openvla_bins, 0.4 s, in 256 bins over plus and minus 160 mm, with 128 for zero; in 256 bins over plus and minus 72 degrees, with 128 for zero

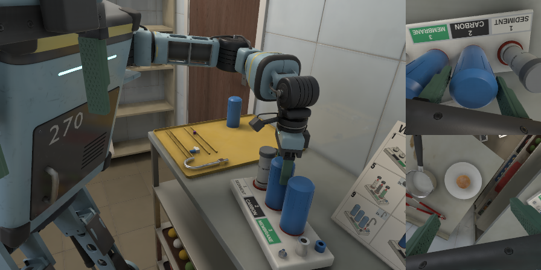R -124 -9 243, -4 90 44, 30 -42 86, 110. L 200 91 732, -3 89 45, 11 -45 89, 67. Base. Camera 536, 4 -90 -44

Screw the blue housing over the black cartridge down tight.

128 128 128 128 128 128 255 128 128 128 130 56 92 155 128 128 128
